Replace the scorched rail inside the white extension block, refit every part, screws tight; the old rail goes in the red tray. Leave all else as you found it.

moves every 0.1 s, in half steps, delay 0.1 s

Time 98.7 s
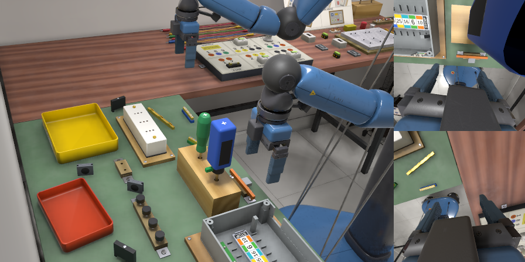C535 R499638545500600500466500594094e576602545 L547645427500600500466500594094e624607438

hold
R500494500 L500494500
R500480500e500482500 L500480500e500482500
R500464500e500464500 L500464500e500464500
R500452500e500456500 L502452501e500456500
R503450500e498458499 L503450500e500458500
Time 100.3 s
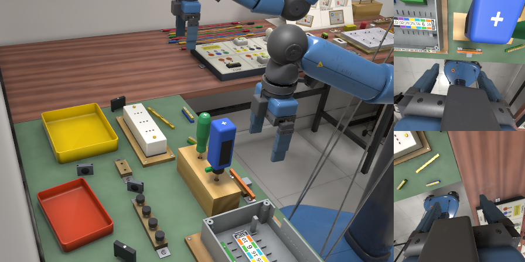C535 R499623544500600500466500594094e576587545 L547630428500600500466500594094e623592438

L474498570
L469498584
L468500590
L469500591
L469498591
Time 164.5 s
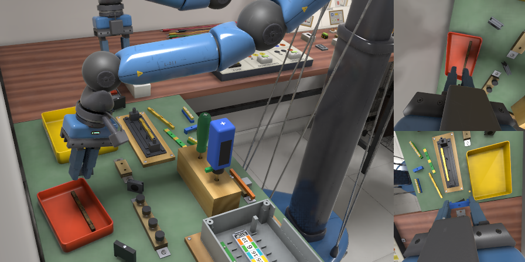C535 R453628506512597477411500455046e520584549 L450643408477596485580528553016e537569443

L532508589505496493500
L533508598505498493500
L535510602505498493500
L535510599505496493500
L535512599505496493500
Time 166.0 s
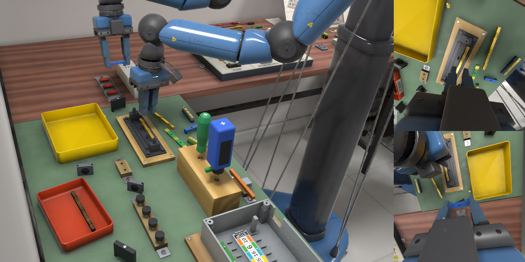C535 R454627506512597477411500455046e520584549 L477651488495600496578506563016e559588474

L530518588506498495500
L520530561
L510536531
L505524511503500500500
hold
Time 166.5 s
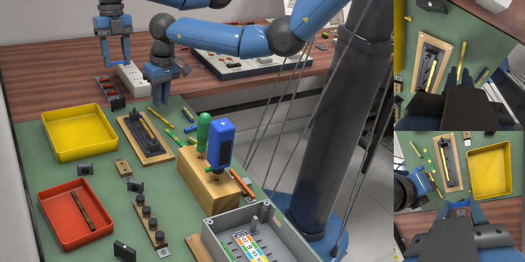C535 R454627506512597477411500455046e520584549 L484658507499600499577501564016e559587481

L501500498
hold
L500504500
L502522501
L502540501498498499500
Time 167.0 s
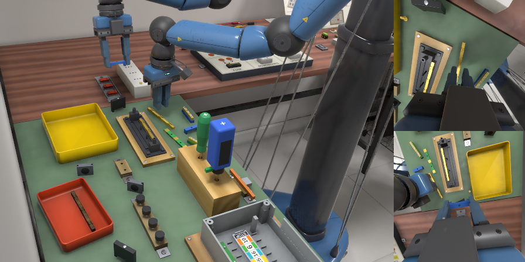C535 R454627506512597477411500455046e520584549 L484659508500600500577500564016e559587481

L500544500
L500538500
L500522500
hold
hold
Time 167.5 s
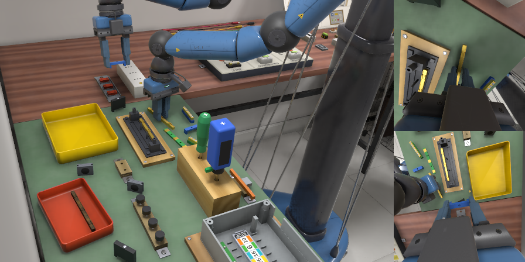C535 R453628506512597477411500455046e520584549 L484669508500600500576500565016e556586482

L502498501500500500484
hold
L500500500
hold
hold
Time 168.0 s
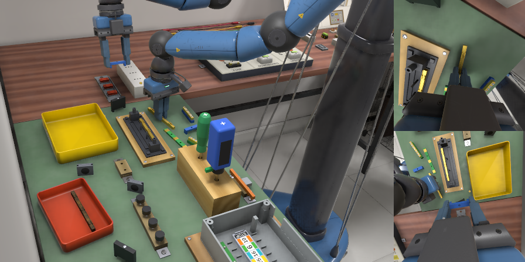C535 R454627506512597477411500455046e520584549 L485669508500600500576500565007e556585482

hold
hold
hold
L498500499
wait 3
L500474500
L500446497
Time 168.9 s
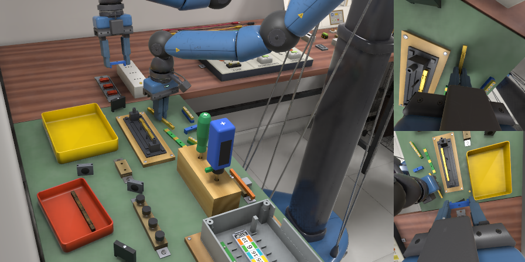C535 R454627506512597477411500455046e520584549 L484669508500600500576500565007e556585482

L494430484500504500500
L484428464500508500500
L472452436500516500500
L461484413498522499500
L455500404498524499500
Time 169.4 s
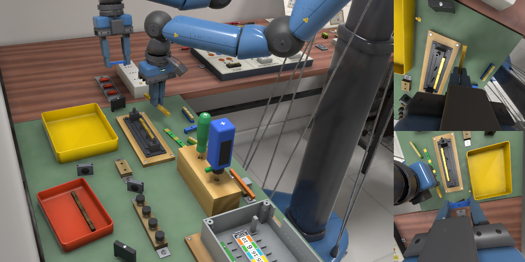C535 R454627506512597477411500455046e520584549 L481653500500600500580500559007e557587478

L458506411500522500500
L473524439500514500500
L486536468499508502500
L497524488
L501506498
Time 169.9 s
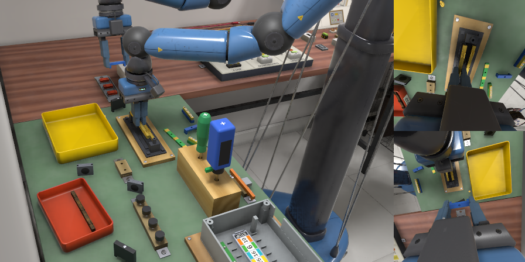C535 R453628506512597477411500455046e520584549 L472658480500600500589500545007e549583472

hold
hold
L500510500503500500500
L499520502506500502500
L500520503
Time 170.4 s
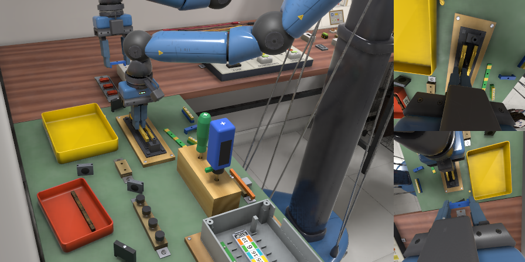C535 R454627506512597477411500455046e520584549 L472660480500600500589500545007e549583471

L502514501
L500508500
L500508500
L500508500
L500506500
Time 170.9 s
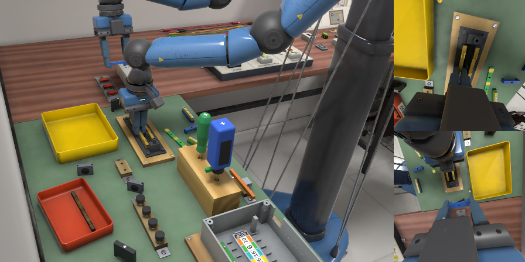C535 R454627506512597477411500455046e520584549 L472664480499600502589500545007e548582471

L500508500498500499500
L501510498
L501512498498500499500
L501516498497500498500
L503518500
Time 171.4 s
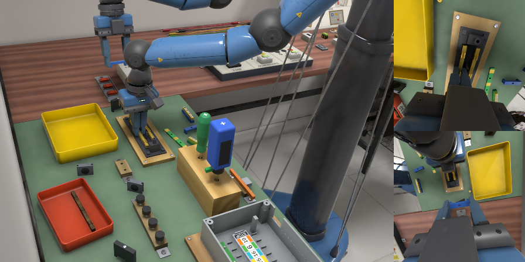C535 R454627506511597477411500455046e520584549 L471665480499600502589500545007e547581471

hold
hold
L503504500495500497500
L502492501492500497500
L500490500
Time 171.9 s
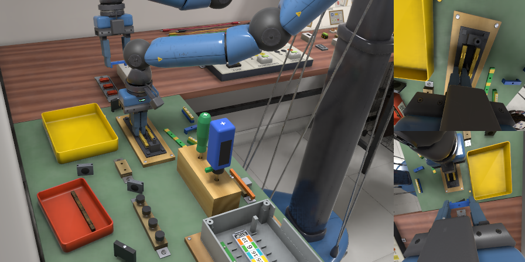C535 R454627506512597477411500455046e520584549 L472665480500600500589500545007e547581472

L500492500498500499500
L503498500
L503504500
L500506500
L500508500
